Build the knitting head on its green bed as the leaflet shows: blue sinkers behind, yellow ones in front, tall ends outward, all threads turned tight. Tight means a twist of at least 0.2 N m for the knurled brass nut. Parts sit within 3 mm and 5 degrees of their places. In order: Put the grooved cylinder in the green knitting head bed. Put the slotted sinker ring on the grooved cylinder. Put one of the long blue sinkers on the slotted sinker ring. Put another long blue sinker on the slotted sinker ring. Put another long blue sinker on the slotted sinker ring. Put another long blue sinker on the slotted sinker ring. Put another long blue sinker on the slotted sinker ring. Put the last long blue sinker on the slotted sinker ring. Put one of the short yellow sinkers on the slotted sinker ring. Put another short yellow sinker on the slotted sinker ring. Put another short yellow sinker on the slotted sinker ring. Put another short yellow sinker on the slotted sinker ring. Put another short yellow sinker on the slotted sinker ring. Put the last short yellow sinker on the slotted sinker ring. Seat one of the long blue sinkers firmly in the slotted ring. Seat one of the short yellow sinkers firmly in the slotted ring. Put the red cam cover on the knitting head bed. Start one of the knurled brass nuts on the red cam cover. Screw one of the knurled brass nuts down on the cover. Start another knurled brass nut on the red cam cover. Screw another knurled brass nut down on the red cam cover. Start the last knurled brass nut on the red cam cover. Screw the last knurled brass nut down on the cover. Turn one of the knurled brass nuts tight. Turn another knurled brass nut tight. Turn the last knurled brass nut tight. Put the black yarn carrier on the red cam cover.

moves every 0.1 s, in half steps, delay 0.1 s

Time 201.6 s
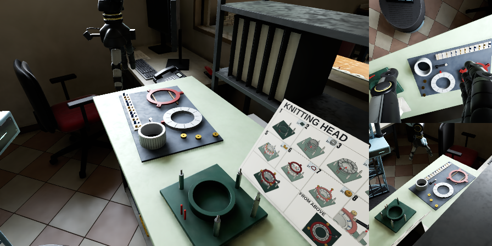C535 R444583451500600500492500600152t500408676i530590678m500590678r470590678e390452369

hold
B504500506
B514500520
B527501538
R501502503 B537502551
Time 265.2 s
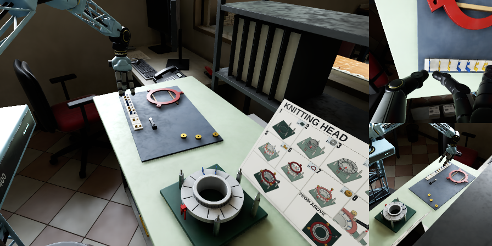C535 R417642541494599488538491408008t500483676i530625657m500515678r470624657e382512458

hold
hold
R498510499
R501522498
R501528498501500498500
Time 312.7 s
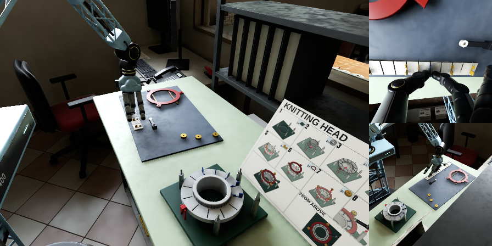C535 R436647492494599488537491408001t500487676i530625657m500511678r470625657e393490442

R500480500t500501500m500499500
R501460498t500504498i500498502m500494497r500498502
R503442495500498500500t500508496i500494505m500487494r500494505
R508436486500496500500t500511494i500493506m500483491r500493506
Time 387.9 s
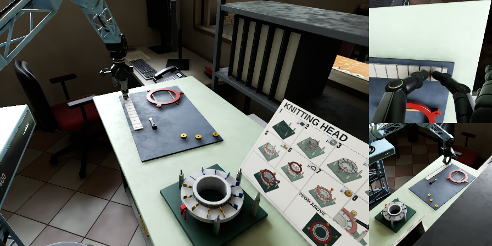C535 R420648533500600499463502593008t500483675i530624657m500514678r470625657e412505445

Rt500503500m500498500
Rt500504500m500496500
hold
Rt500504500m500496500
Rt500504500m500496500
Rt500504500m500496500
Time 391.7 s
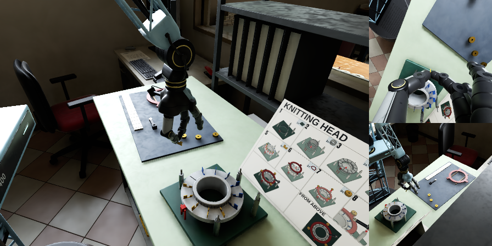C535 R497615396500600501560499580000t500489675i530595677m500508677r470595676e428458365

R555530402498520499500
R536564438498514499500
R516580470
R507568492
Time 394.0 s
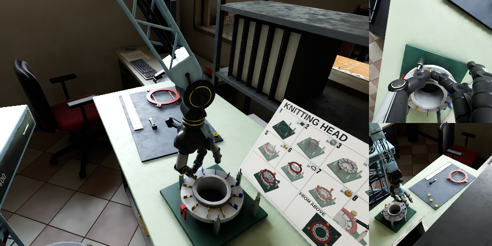C535 R507633378500600500570500572000t500489675i530595677m500508677r470595676e443468360

R500506500
R500508500501500498500
R500512500
R501510498
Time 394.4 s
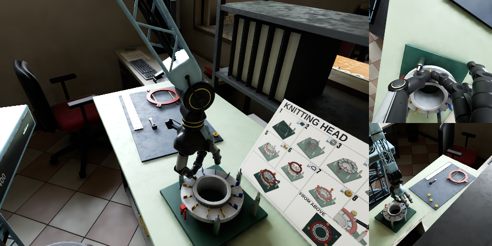C535 R507634378500600500570500572000t500489675i530595677m500508677r470595676e444469360

hold
hold
hold
hold
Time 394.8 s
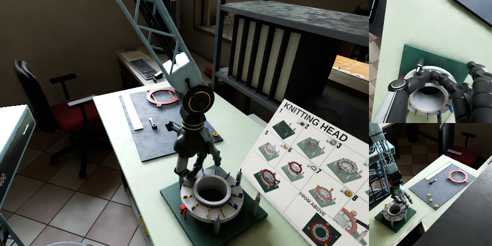C535 R507635378500600500570499572000t500489675i530595677m500508677r470595676e445470360

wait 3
R500502500t500508497m500487494
Rt500506498i500499500m500490496
Rt500505498m500492496
R501500498t500504498m500493497
Rt500503499i500502499m500494498r500501500
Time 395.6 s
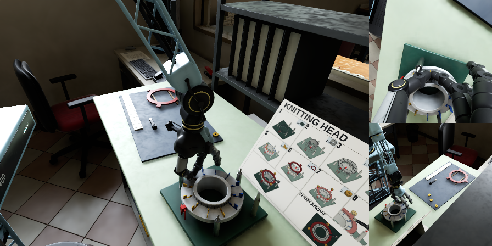C535 R507636378500600500570499572000t500489675i530594677m500509677r470595676e445470360

Ri500504498m500495498r500503499
R500500500t500502499i500507497r500506497
Ri500508496m500496498r500507496
Ri500507496r500507496
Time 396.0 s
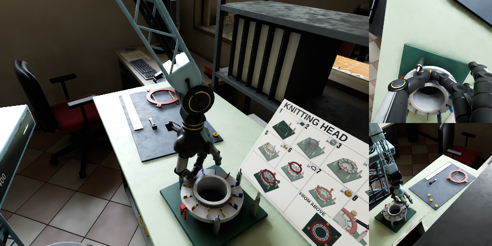C535 R507636378500600500570499572000t500488675i530599675m500509678r470599675e445470360

Ri500506497r500506497
Ri500504498m500497499r500504498
Rt500501500i500501500m500498500r500501500
Rt500499500i500496502m500500501r500496502
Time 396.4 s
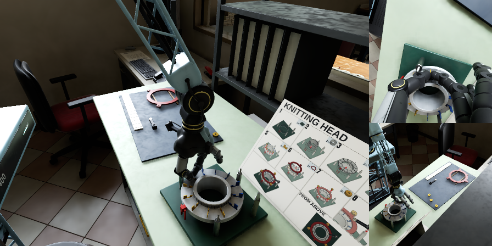C535 R507636378500600500570499572000t500488675i530606671m500509678r470606671e445470360

Rm500501500r500496502
Rt500499500
Rt500499500m500501499
Rt500497500m500502499
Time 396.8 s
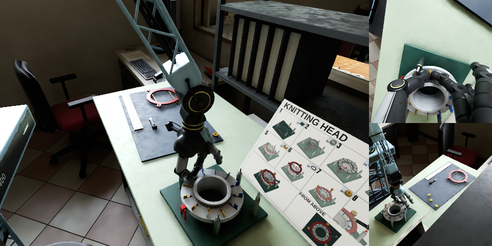C535 R507636378500600500570499572000t500487675i530602673m500511678r470602673e445470360

Rt500496500
Rm500502500
Rt500497500
hold
R500486500
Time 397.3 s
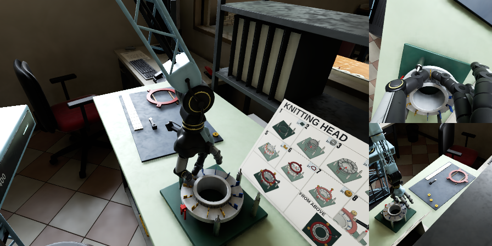C535 R507636378500600500570499572005t500484675i530602673m500512677r470602673e445470360

R500464500
R507452499500488500500t500501500i500509495m500501500r500509495
R516454500499474497500i500515491r500515491
R534466500500448496500i500516489m500502501r500517488
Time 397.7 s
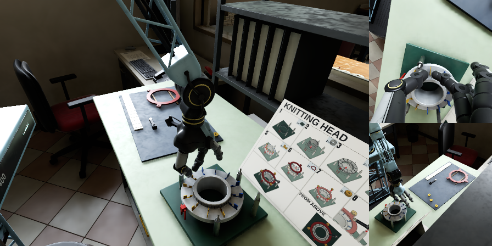C535 R508630378501600500568499574007t500483675i530603672m500513677r470603672e442467358

R550478500503422495500t500500501i500513490r500513490
R560484498504406493500i500509492r500509493
R563488498507404492500i500507495r500506495
R562488499508408493500
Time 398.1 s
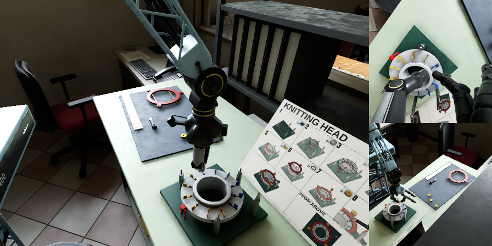C535 R517624378504600503525497597008t500483676i530620660m500514678r470621660e443467350

R560488498507410495500
R560490498507412495500r500504497
R556500501509414496500r500503497
R552510501510422499500r500504496
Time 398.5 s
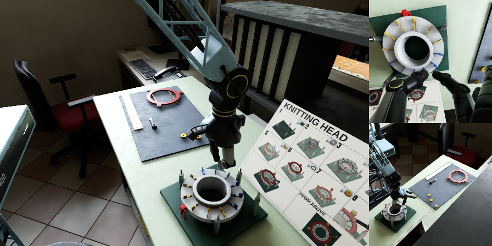C535 R529622378503599510461492592008t500483676i530624657m500514678r470621660e450474334

R537528499507448499500
R518536501503476499500r500501499
R501528503
R499512502i500501500
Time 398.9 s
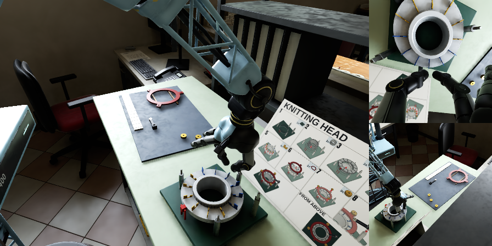C535 R537626378499599515428489569008t500483676i530624657m500514678r470625657e459485324

R499502497500500500500
hold
hold
R499518502
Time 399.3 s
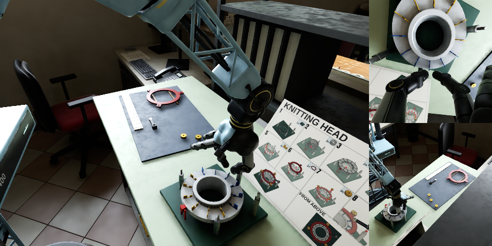C535 R537628378499599515428489568008t500483676i530624657m500514678r470625657e459486324

R500534500
R500540500
R500530500
R499516502
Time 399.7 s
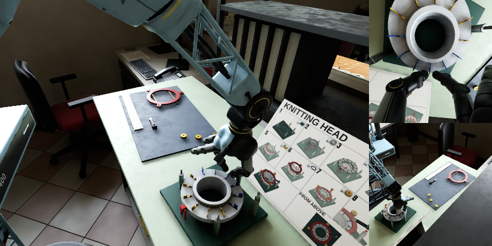C535 R537633378498599515428489568008t500483676i530624658m500514678r470625657e462489325

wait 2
Rt500499500
hold
Rt500501500m500499500
R500502500t500504500m500495500
hold
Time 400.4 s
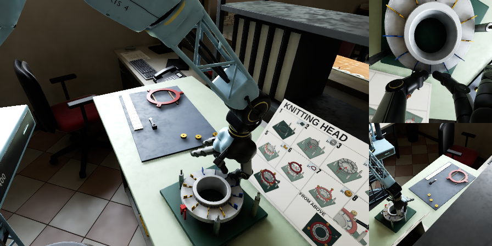C535 R537635378499599514428489569007t500484676i530624658m500514678r470625657e462489325

Rt500504501m500494500
Rt500504501m500495500
Rt500499500m500498499
R497500501t500502498i500499501m500494497r500497503
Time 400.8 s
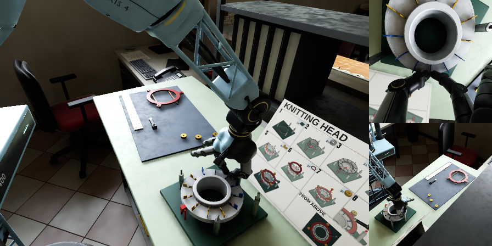C535 R537635378499599515428489568000t500488676i530624658m500510679r470625657e462489325

Rt500503498i500495504m500492496r500493506
Rt500505498i500492507m500492497r500493506
R500500500i500491507r500492506
Ri500492506r500492506
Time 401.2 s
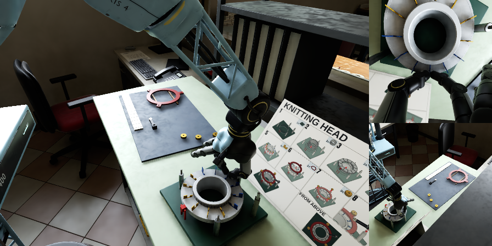C535 R536635378499599515428489568000t500488675i530620662m500508678r470619661e462489325

Rm500494498
Rt500502499i500501499m500497499r500501500
Rt500499500i500505496m500500499r500505496
Rm500501500
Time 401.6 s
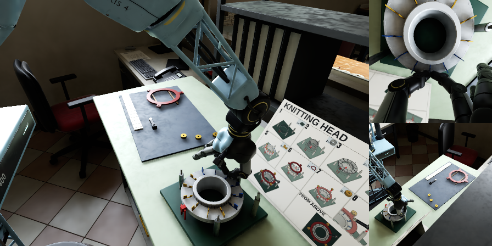C535 R536635378499599515428489568000t500488675i530612667m500509678r470613666e462489325

Rt500499500i500503498r500503497
Rt500498500m500501500r500501499
Rt500497500m500502500r500501499
Rt500495500m500504500
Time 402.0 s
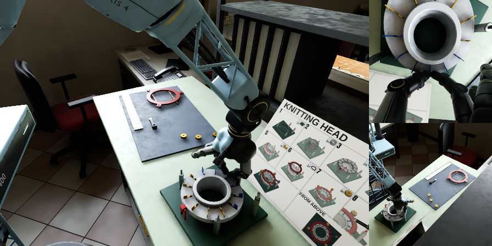C535 R536635378499599515428489568000t500487675i530618663m500510678r470614666e462489325

Rm500503500r500501499
Rt500496500
R500498500t500497500
R500482500
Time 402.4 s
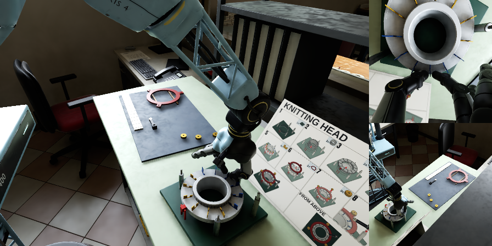C535 R536635378499599515428489568007t500483675i530617663m500514678r470609669e462489325

R498462499t500499501i500501499m500501500r500505496
R488452489498500499500t500502501i500504496r500513490
R475454475493500501500i500506495r500515488
R456464456487500500500t500502500i500506495
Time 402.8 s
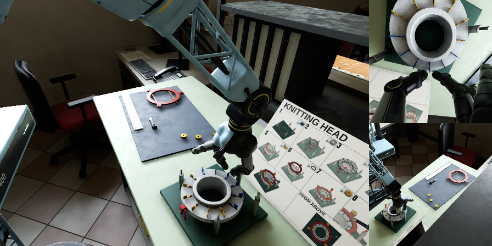C535 R536629377499599514428489569010t500481676i530618663m500514678r470610669e459485325

R438476439482500499500r500508493
R438486442482500499500i500501499
R456490456485500499500r500505496
R477496476i500502498r500504496
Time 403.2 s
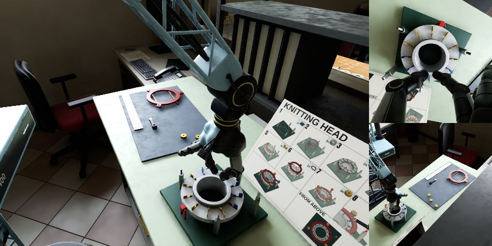C535 R525623366500600504428497569008t500483676i530623658m500515678r470621660e449475326

Rr500503497
Rr500501499
hold
hold
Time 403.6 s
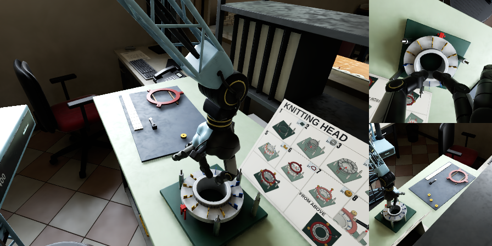C535 R522623363500600501428500569008t500483676i530623659m500515678r470625657e447472328

hold
Rt500497501m500503500
Rt500476506i500501498m500525505r500499501
Rt500441504i500503497m500549504r500497502
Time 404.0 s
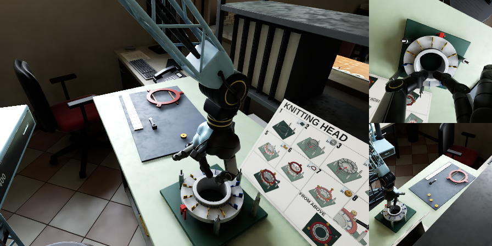C535 R522623363500600500428500569011t500482676i530623659m500516679r470625657e447472328

Rt500414489i500502498m500587489r500495503
Rt500418476i500498499m500578480r500496501
Rt500448478m500551482r500497501
Rt500470481m500527484r500499500
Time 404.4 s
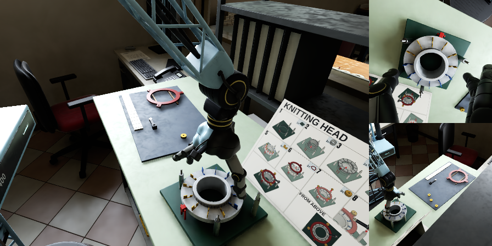C535 R522623363500600500428500569152t500400670i530620661m500601671r470619660e447472328

Ri500500499
Rt500495496
Rt500496497
Rt500497497
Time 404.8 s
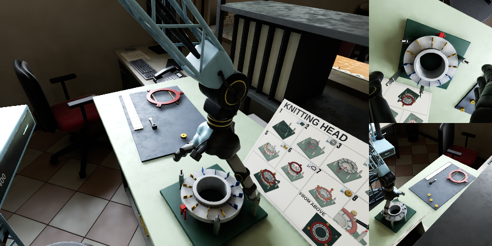C535 R522623363500600500428500569152t500382658i530618660m500618660r470619660e447472328

Rt500499498m500499500
Rt500505504i500502499m500494504r500502499
Rt500514512i500504498m500485511
Rt500522517i500502500m500477515r500505497
Rt500524516i500504498m500478514r500503499
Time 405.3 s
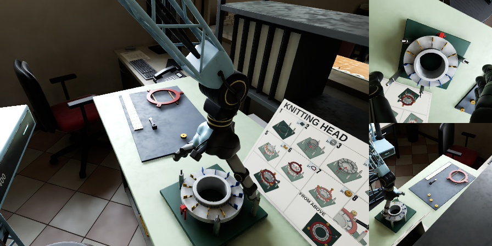C535 R522623363500600500428500569152t500385660i530621659m500613664r470620659e447472328

Rt500517511r500503498
Rm500492504
hold
Rt500502501
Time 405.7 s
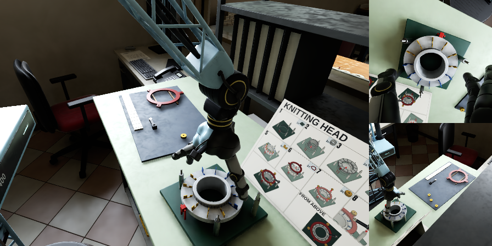C535 R522623363500600500428500569152t500405675i530625657m500592677r470624657e447472328

Rt500504500m500497500
Rt500506500m500494500
Rt500509500m500491500
Rt500510500m500490500
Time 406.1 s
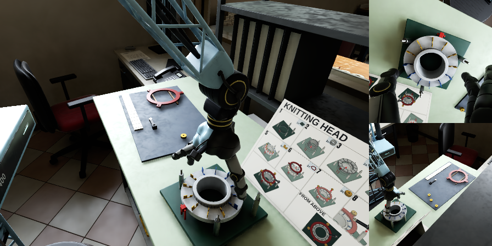C535 R522623363500600500428500569152t500411676i530625657m500587678r470624657e447472328

Rt500510500m500489500
Rt500509500m500489500
Rt500507499m500489500
Rt500506499m500489500
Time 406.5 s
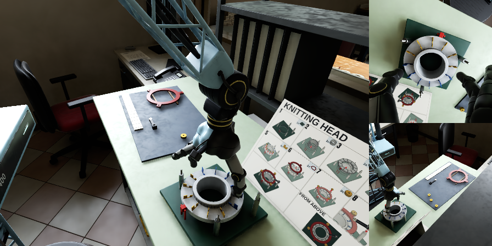C535 R522623363500600500428500569129t500422677i530625657m500574678r470624657e447472328

Rt500506499m500489500
Rt500507500m500489500
Rt500508500m500488500
Rt500509500m500488500
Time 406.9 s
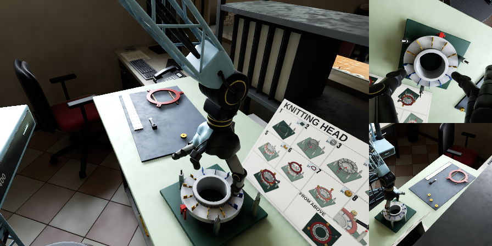C535 R522623363500600500428500569109t500429676i530625657m500561678r470624657e447472328

Rt500509500m500488500
Rt500509500m500488500
Rt500509500m500488500
Rt500509500m500488500
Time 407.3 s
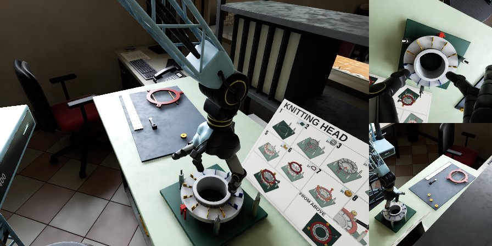C535 R522623363500600500428500569085t500438676i530625657m500547678r470624657e447472328

Rt500510500m500488500
Rt500509500m500488500
Rt500510500m500488500
Rt500511500m500488500
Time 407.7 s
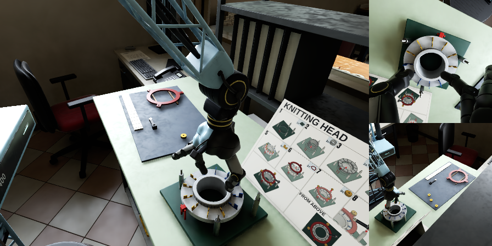C535 R522623363500600500428500569061t500448676i530625657m500533678r470624657e447472328

Rt500512500m500495500
Rt500512500m500495500
Rt500512500m500497500
Rt500512500
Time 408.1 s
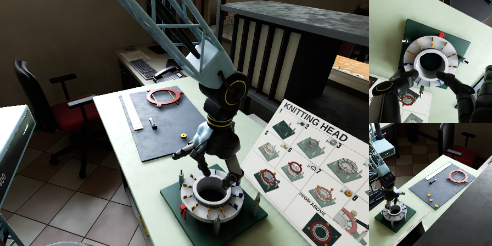C535 R522623363500600500428500569040t500460676i530625657m500523678r470624657e447472328

Rt500513500
Rt500502499m500497499r500500501
Rt500503499i500495504m500493498r500497503
Rt500502500i500500499m500501500r500500501
